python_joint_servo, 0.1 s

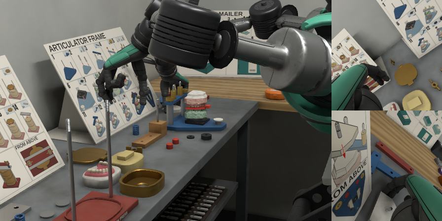R joints 109 39 -120 65 73 -87 119, 620 -401 14, 0 0 -100, -1 -100 0, 62, tips 15 7 125, 24 85 126, 6 85 125, -10 40 66, -22 39 59. L joints 125 48 -102 117 72 -74 72, 524 114 174, 1 0 -100, -100 1 -1, 73, tips 15 -3 125, 24 -91 126, 6 -91 125, -10 -40 66, -22 -39 60. Torso joints 195. Base. Camera -30 1198 479, 37 -89 -27, -92 -38 -1
right.servo_j([1.906, 0.678, -2.102, 1.138, 1.280, -1.522, 2.076])
right.gripper.move(0.062)
right.move_thumb(0.015, 0.007, 0.125)
right.move_index(0.024, 0.085, 0.126)
right.move_middle(0.006, 0.085, 0.125)
right.move_ring(-0.010, 0.040, 0.066)
right.move_little(-0.022, 0.039, 0.059)
left.servo_j([2.173, 0.845, -1.784, 2.041, 1.248, -1.296, 1.250])
left.gripper.move(0.073)
left.move_thumb(0.015, -0.003, 0.125)
left.move_index(0.024, -0.091, 0.126)
left.move_middle(0.006, -0.091, 0.125)
left.move_ring(-0.010, -0.040, 0.066)
left.move_little(-0.022, -0.039, 0.060)
torso.move(0.195)
base.move(0.000, 0.000, 0.000)

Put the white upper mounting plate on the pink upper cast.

right.servo_j([1.903, 0.676, -2.101, 1.133, 1.282, -1.519, 2.074])
right.gripper.move(0.053)
right.move_thumb(0.015, 0.012, 0.125)
right.move_index(0.024, 0.079, 0.126)
right.move_middle(0.006, 0.079, 0.125)
right.move_ring(-0.010, 0.041, 0.066)
right.move_little(-0.021, 0.039, 0.059)
left.servo_j([2.173, 0.844, -1.784, 2.039, 1.249, -1.296, 1.249])
left.move_little(-0.021, -0.039, 0.060)
